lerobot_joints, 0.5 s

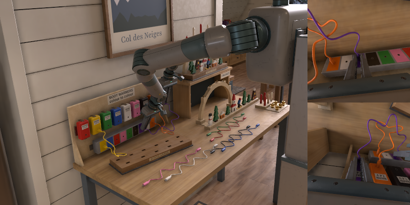R joints 81 6 -112 62 -101 57 -123, 755 -17 158, 25 2 -97, -10 100 0, 11. L joints 76 21 -125 77 -137 45 -83, 735 173 60, 49 5 -87, -11 99 0, 11. Torso joints 905. Base. Camera -571 1235 784, 71 -63 -32, -67 -74 -5
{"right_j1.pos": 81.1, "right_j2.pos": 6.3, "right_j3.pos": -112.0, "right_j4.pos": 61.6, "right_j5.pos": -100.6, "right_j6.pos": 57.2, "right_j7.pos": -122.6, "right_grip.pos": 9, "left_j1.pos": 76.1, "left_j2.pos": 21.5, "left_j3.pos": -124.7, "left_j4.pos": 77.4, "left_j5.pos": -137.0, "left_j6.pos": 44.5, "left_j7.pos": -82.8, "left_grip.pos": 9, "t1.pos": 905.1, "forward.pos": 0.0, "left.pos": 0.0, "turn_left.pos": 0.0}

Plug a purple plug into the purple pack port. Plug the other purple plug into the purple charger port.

{"right_j1.pos": 81.0, "right_j2.pos": 6.3, "right_j3.pos": -112.0, "right_j4.pos": 61.4, "right_j5.pos": -100.6, "right_j6.pos": 57.1, "right_j7.pos": -122.8, "right_grip.pos": 23, "left_j1.pos": 76.2, "left_j2.pos": 21.5, "left_j3.pos": -124.7, "left_j4.pos": 77.4, "left_j5.pos": -137.0, "left_j6.pos": 44.6, "left_j7.pos": -82.8, "left_grip.pos": 21, "t1.pos": 905.1, "forward.pos": -0.4, "left.pos": 0.0, "turn_left.pos": 0.0}
